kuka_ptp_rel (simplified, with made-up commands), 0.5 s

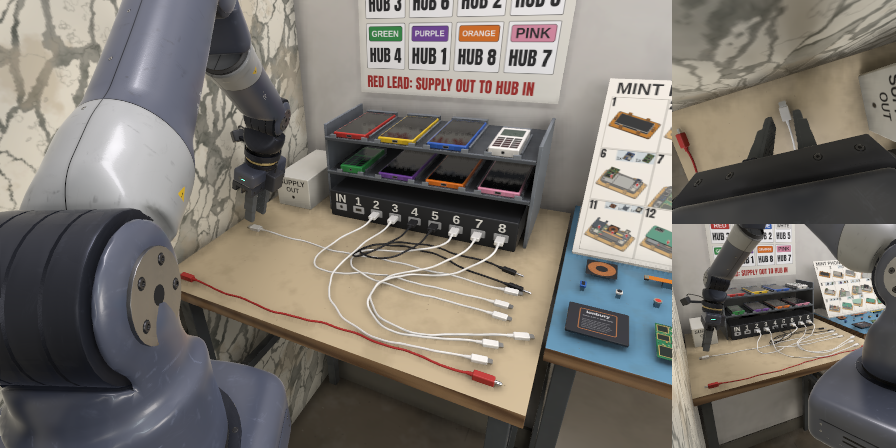R joints 1 63 63 22 48 -80, 652 55 46, 12 27 -95, 91 -42 0, 28. Torso joints 520. Base. Camera -161 -204 471, 87 10 -49, 7 -100 -7

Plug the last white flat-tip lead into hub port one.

PTP_REL {A1 -0.27, A2 0.35, A3 -0.21, A4 0.03, A5 -0.21, A6 0.20}
